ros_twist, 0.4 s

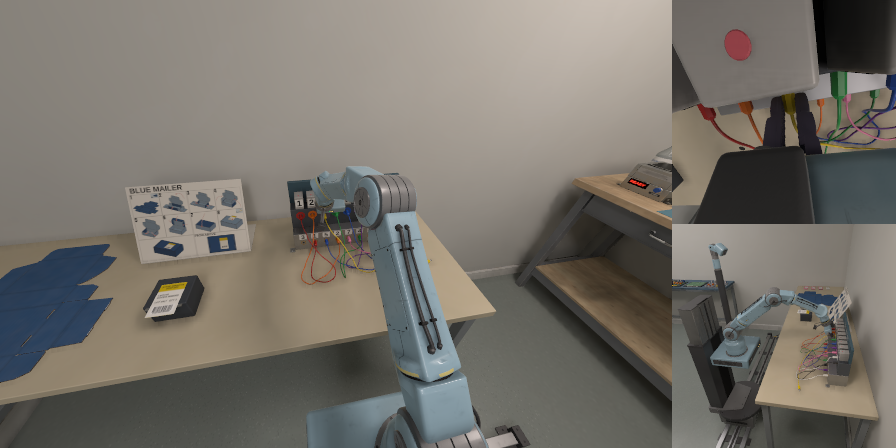R 752 95 153, 44 0 -90, -1 -100 0, 11. Base. Camera 24 170 672, 78 -14 -61, -17 -99 0

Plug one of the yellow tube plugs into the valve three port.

twist: {linear: {x: 0.053, y: 0.001, z: -0.001}, angular: {x: 0.00, y: 0.00, z: 0.00}}
gripper: {position: 0.000}
cmd_vel: {linear: {x: 0.000, y: 0.000}, angular: {z: 0.000}}
